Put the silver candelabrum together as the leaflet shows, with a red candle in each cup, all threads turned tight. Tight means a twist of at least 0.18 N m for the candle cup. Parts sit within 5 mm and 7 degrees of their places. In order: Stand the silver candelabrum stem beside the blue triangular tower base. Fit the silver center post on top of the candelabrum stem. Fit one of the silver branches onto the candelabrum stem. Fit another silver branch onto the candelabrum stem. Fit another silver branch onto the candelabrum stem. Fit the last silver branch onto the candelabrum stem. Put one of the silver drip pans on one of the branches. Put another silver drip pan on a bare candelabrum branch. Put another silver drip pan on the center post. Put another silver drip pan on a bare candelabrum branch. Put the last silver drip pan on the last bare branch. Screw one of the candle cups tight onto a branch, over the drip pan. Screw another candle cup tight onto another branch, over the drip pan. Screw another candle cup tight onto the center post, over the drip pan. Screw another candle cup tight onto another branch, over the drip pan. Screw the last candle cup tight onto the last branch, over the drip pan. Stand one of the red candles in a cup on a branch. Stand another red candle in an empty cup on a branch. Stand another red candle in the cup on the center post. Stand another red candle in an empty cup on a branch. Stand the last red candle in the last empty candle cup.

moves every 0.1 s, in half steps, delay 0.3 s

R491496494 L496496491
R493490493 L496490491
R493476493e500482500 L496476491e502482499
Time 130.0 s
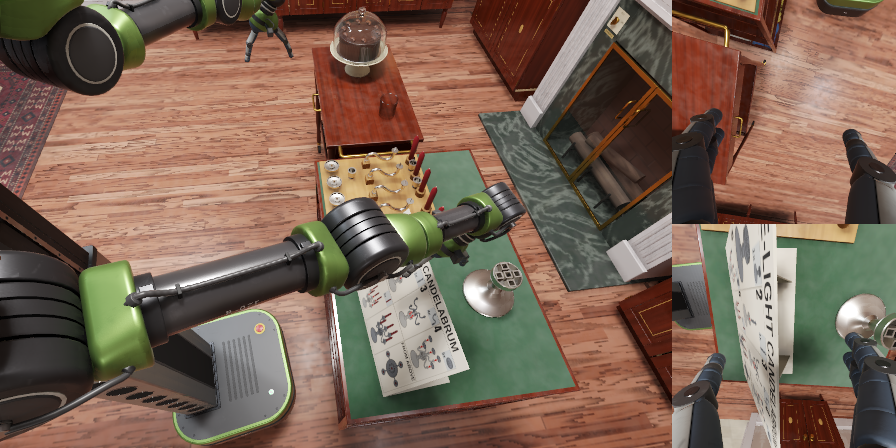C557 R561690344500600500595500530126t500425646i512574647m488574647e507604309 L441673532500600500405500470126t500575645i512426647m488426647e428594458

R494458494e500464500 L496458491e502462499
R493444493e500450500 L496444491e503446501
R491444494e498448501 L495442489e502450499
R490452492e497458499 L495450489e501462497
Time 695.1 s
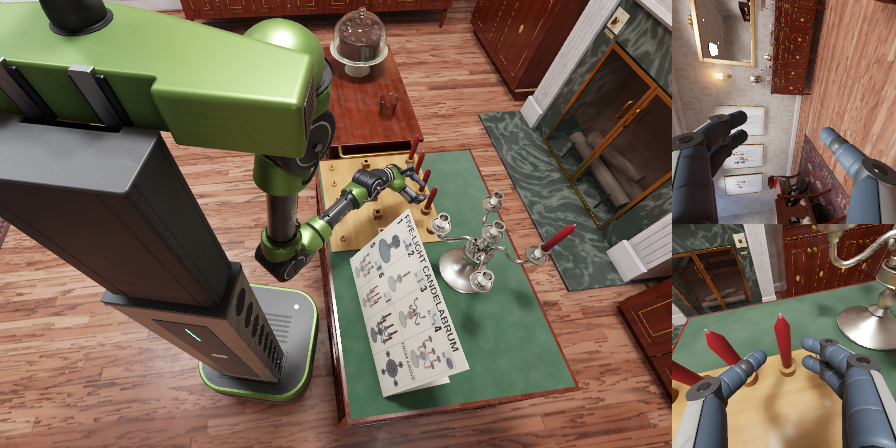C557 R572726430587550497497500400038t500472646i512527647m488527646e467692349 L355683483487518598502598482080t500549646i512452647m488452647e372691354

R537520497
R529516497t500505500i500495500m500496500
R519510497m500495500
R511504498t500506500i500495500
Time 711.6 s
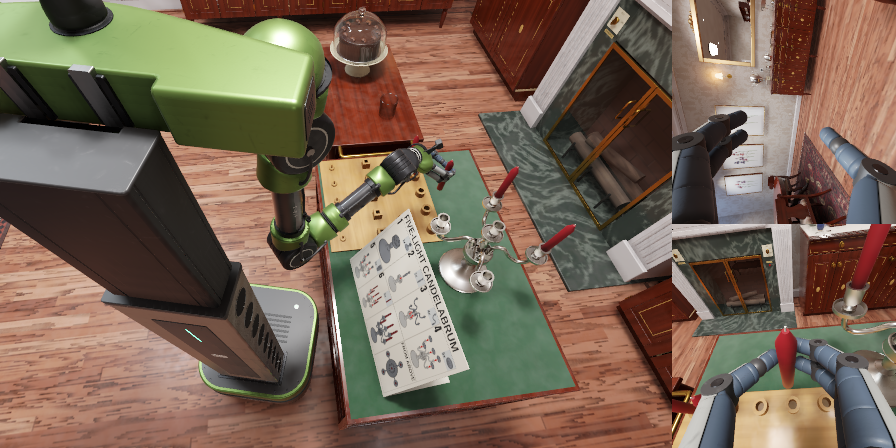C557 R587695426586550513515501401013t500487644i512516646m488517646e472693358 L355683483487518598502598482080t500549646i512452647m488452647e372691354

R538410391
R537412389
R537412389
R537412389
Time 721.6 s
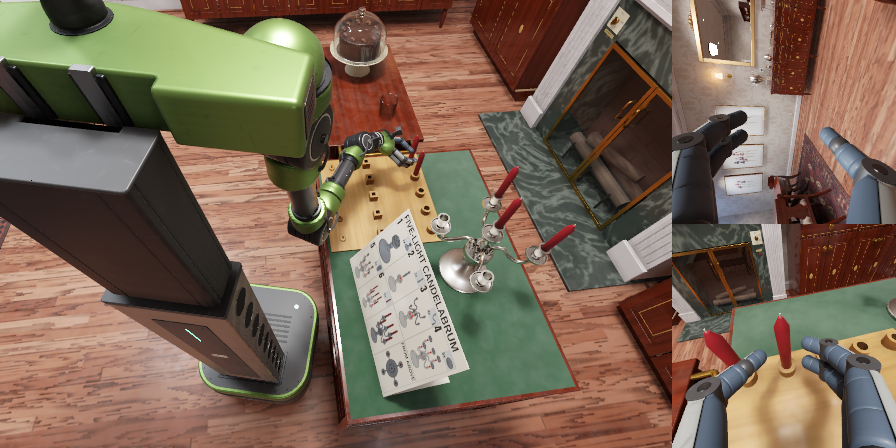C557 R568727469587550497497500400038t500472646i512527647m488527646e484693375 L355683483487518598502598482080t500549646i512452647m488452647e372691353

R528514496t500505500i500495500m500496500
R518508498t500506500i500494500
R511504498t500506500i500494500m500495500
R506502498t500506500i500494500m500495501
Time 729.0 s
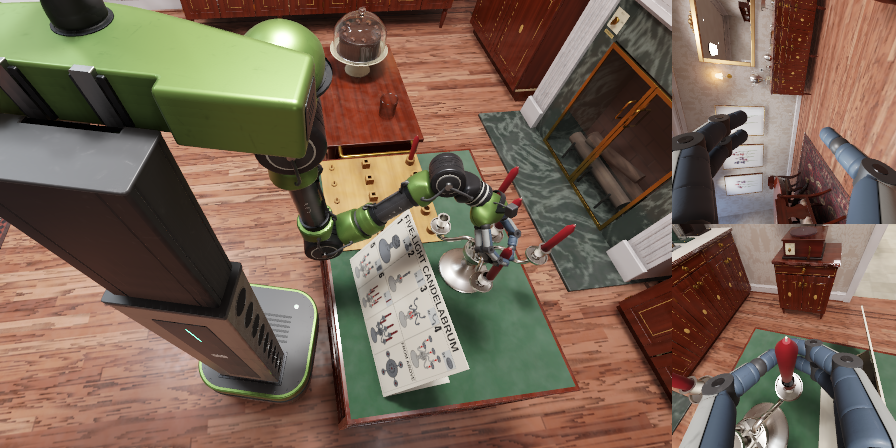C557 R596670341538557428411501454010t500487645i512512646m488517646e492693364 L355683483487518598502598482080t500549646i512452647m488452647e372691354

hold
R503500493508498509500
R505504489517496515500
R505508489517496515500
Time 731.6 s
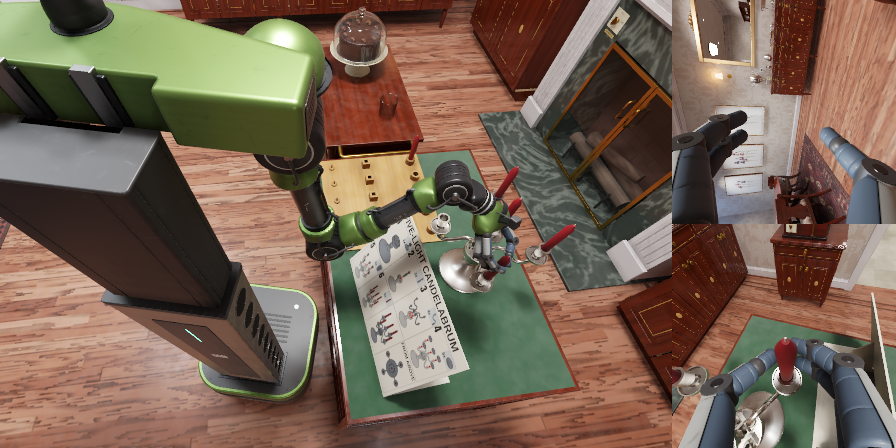C557 R596678340535566433412498452015t500484645i512514646m488519647e493693363 L355683483487518598502598482080t500549646i512452647m488452647e372691354

Ri500506500m500501500
hold
hold
hold
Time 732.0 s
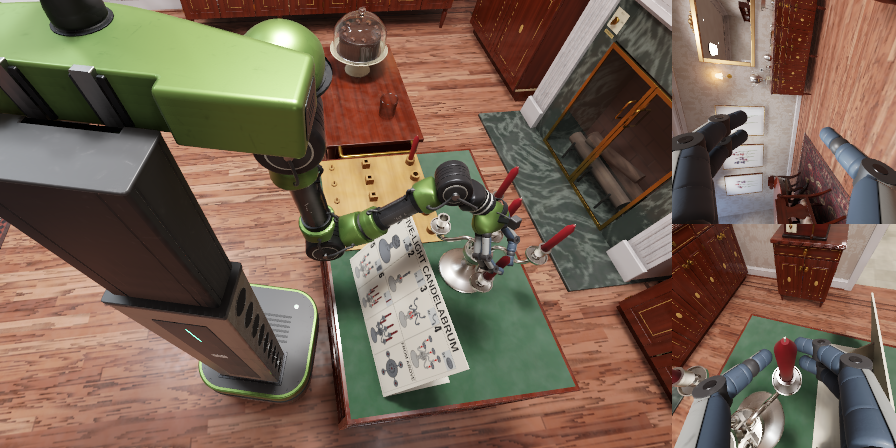C557 R596677340535566433412498452030t500476645i512522646m488524647e493693363 L355683483487518598502598482080t500549646i512452647m488452647e372691354

R491484516
R480470535t500497500i500503500m500503500
R471472568499490498500
R464488594495478496500i500503500m500503500
R461510615494466494500
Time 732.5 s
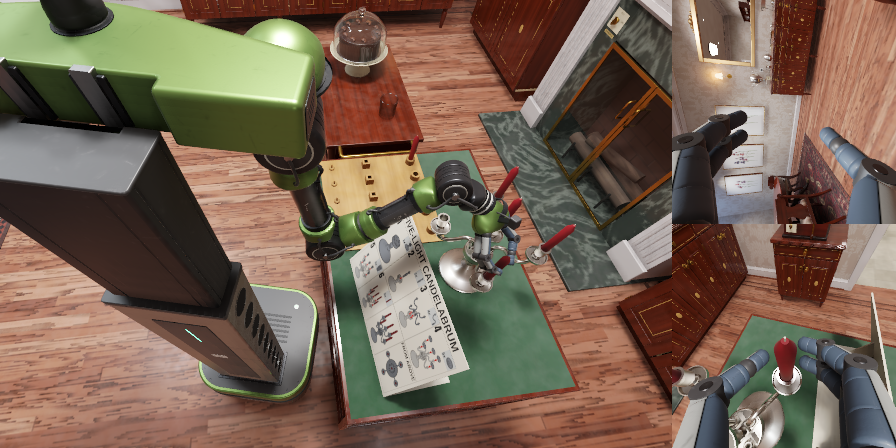C557 R596676341535566433412498452032t500475645i512524646m488524647e493692364 L355683483487518598502598482080t500549646i512452647m488452647e372691354

R459522626494458494500
R458532629494454494500
R459538630493450493500
R461542632494450492500
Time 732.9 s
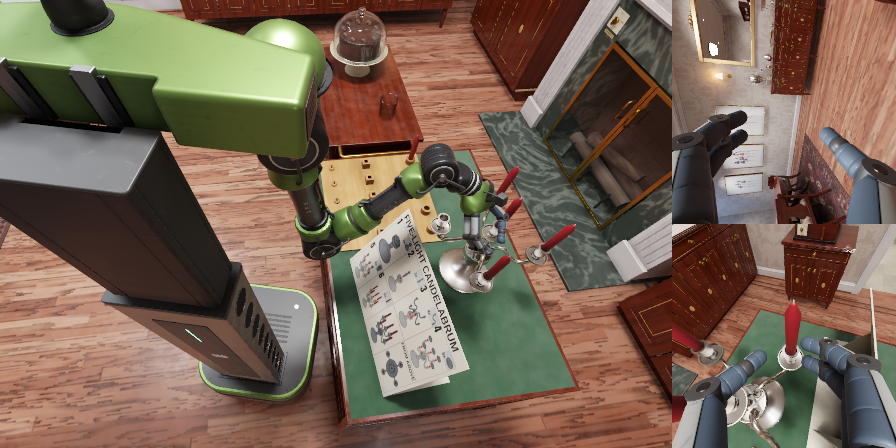C557 R591675357545563437419498441038t500472645i512527646m488527647e485693364 L355683483487518597502598482080t500549646i512452647m488452647e372691354

R462544631494450492500
R462546631496450491500
R462548631496448491500
R462548631496448491500
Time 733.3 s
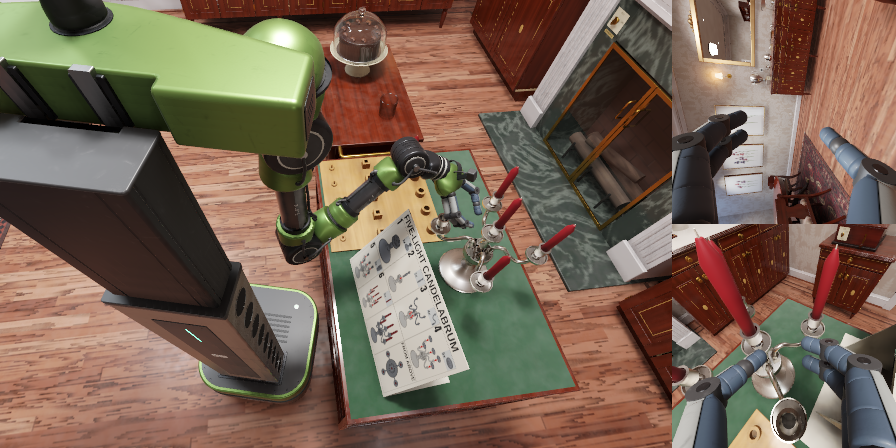C557 R585681379563559449438498422038t500472645i512527646m488527647e472693359 L355683483487518597502598482080t500549646i512452647m488452647e372691354

R464548630498448489500
R464548630499448491500
R466550629501448490500
R467552630501448490500
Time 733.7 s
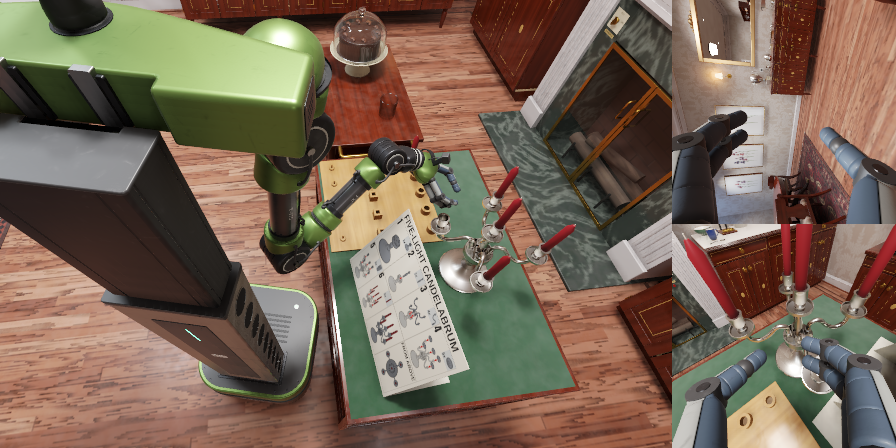C557 R579688401578553467463498407038t500472645i512527646m488527647e467692353 L355683483487518597502598482080t500549646i512452647m488452647e372691354

R466554629501448490500
R466554629501448490500
R467556628502448489500
R469558626503448491500
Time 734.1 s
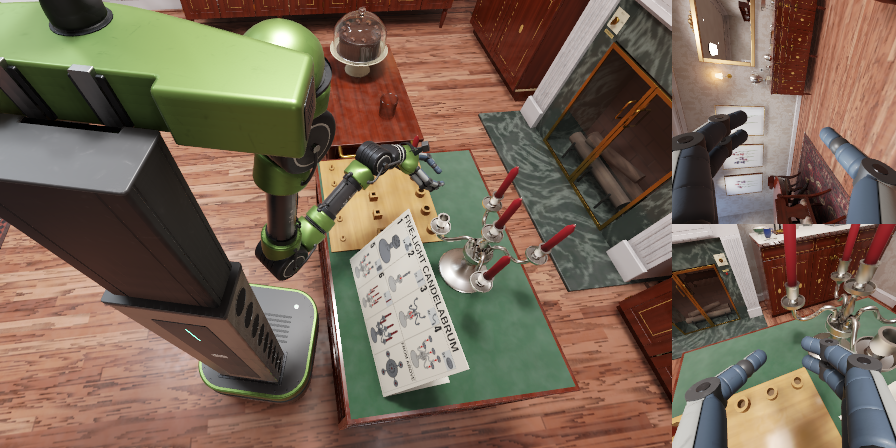C557 R573697423587548491490499400038t500472645i512527646m488527647e467692350 L355683483487518597502598482080t500549646i512452647m488452647e372691354

R469562624505448489500
R470564621505448489500
R472570620506448491500
R476570615506450491500
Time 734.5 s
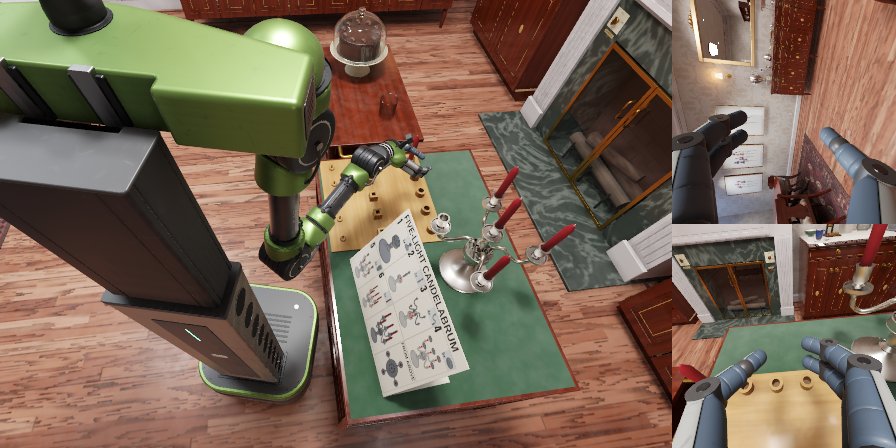C557 R568706445589543517519499402038t500472645i512527646m488527647e470693352 L355683483487518597502598482080t500549646i512452647m488452647e372691354

R482572610506454491500
R493564598507462493500
R505554583507468496500
R518540563
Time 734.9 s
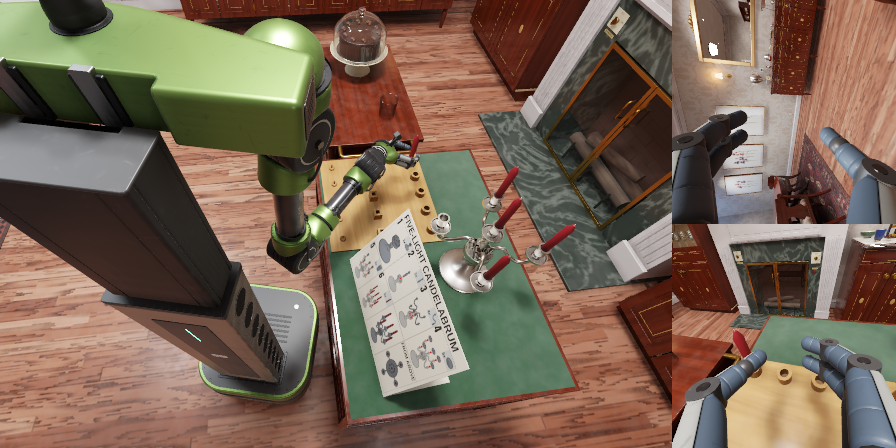C557 R563718466582538543546499411038t500472645i512527646m488527647e475693358 L355683483487518597502598482080t500549646i512452647m488452647e372691354

R526526543502488499500
R521512524
R512504511
hold
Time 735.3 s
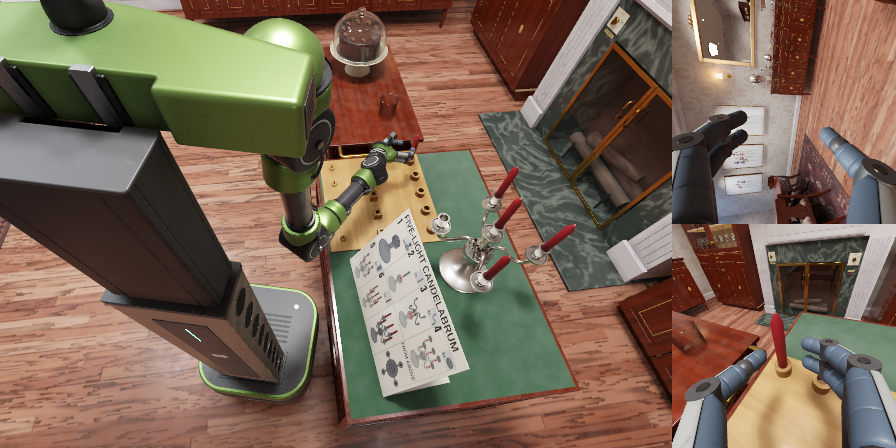C557 R564726480575534556560500420038t500472645i512527646m488527647e482693367 L355683483487518597502598482080t500549646i512452647m488452647e372691354

hold
hold
R509502506
R519508514
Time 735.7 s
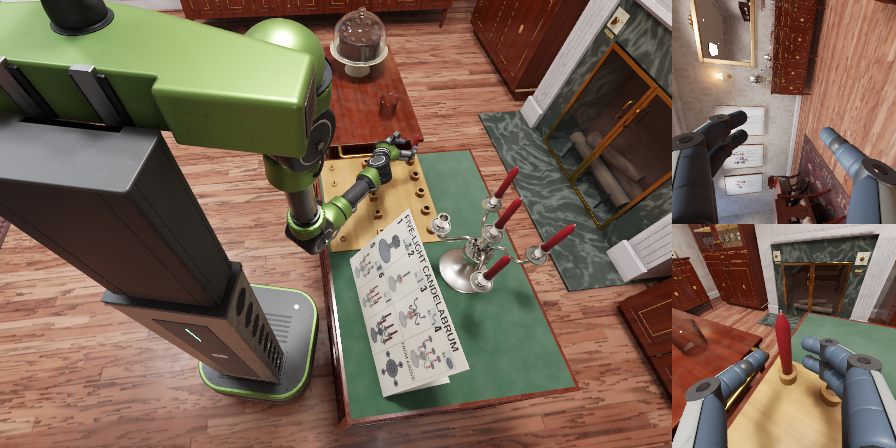C557 R566728482574534558561500421038t500472645i512527646m488527647e483693369 L355683483487518598502598482080t500549646i512452647m488452647e372691353

R531512521
R535514524
R532510522
R523508516t500504500i500496500m500496500
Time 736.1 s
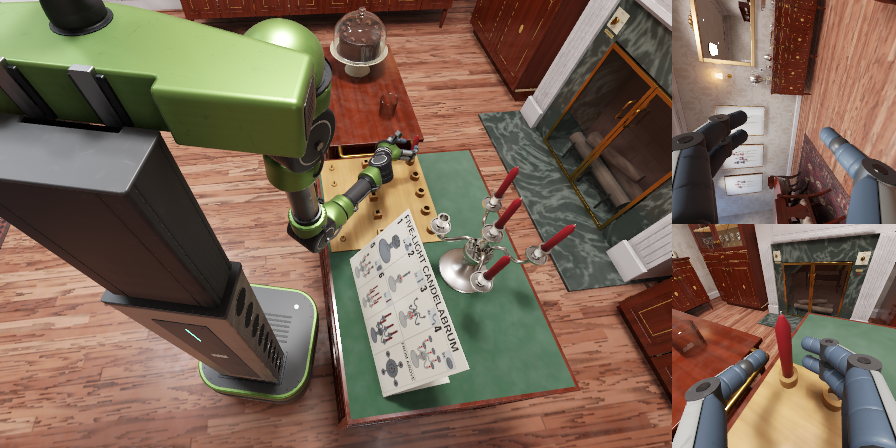C557 R568729484574534558562500421038t500472645i512527646m488527647e486693371 L355683483487518597502598482080t500549646i512452647m488452647e372691354

R514506510t500505500i500495500m500495500
R509502506t500505500m500495500
Rt500505500i500495500m500495500
Rt500505500i500495500m500495500
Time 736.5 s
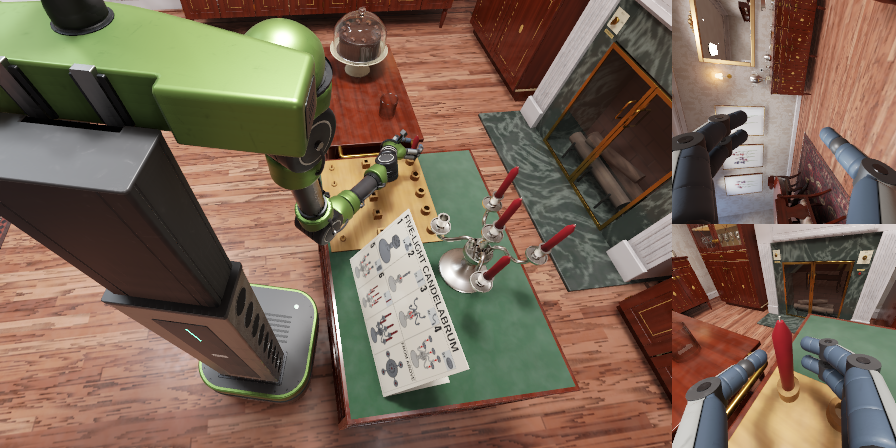C557 R573731488574534558561500421033t500475645i512524646m488524647e489692376 L355683483487518597502598482080t500549646i512452647m488452647e372691353

Rt500505500i500495500m500495500
Rt500505500i500495500m500495500
Rt500505500i500495500m500495500
Rt500499500i500495500m500499500
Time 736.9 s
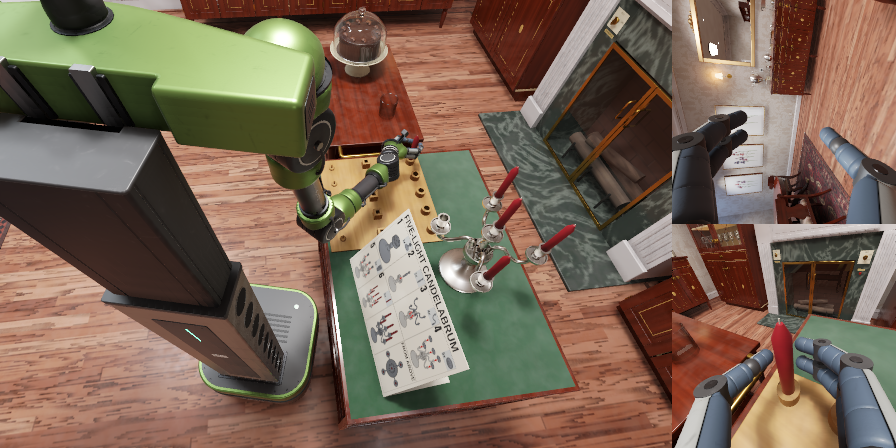C557 R574731488574534558561500421021t500481645i512519646m488519647e490692377 L355683483487518597502598482080t500549646i512452647m488452647e372691353

Rt500501499i500499499m500498499
Rt500508497i500496498m500494498
Rt500515494i500492497m500489496
Rt500518493i500488496m500486495
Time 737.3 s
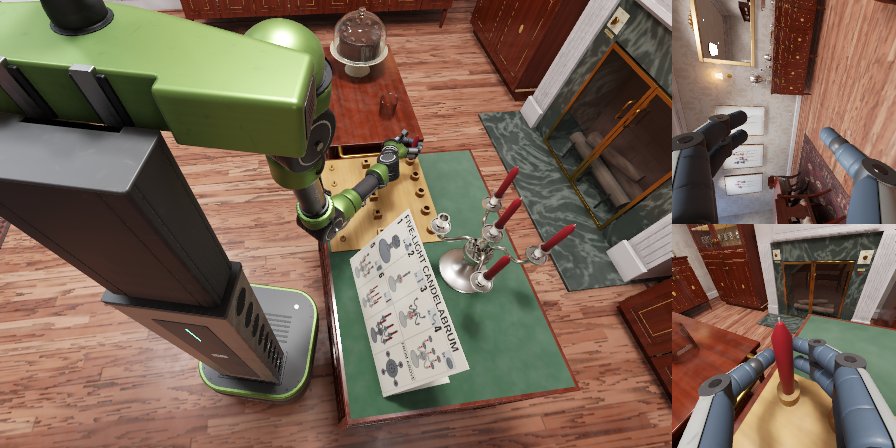C557 R573731488574534558561500421018t500482646i512515647m488517647e490692377 L355683483487518597502598482080t500549646i512452647m488452647e372691353

Rt500516493i500488495
Ri500487495m500485494
R499488498t500514494
R499470498
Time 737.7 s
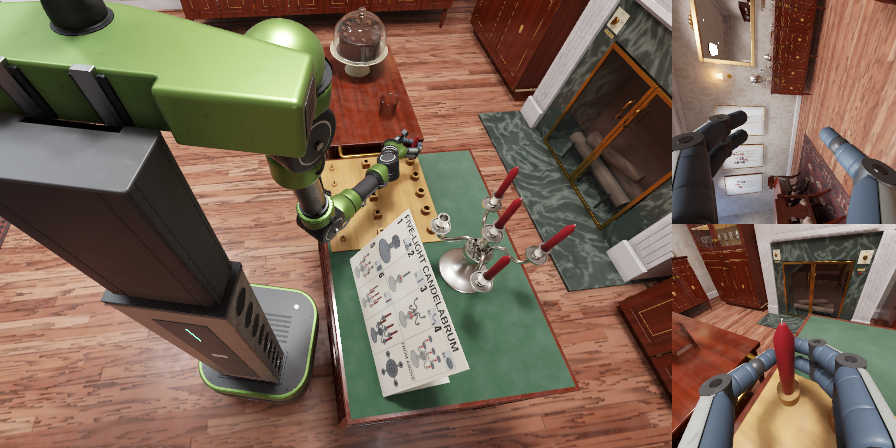C557 R573731488574534558561500421014t500486644i512515646m488516647e490692377 L355683483487518597502598482080t500549646i512452647m488452647e372691353

R499442496
R499416491503502501500
R497402471503512501500
R498404439502524499500
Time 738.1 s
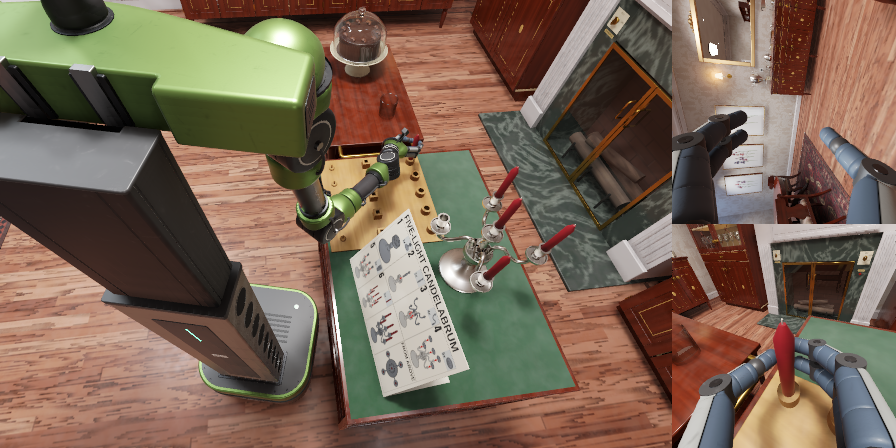C557 R573727488574534558562500421013t500486644i512515646m488516647e489692376 L355683483487518597502598482080t500549646i512452647m488452647e372691353

R495412410500536500500
R496418390502544499500
R497422380502548499500
R497426377503550498500
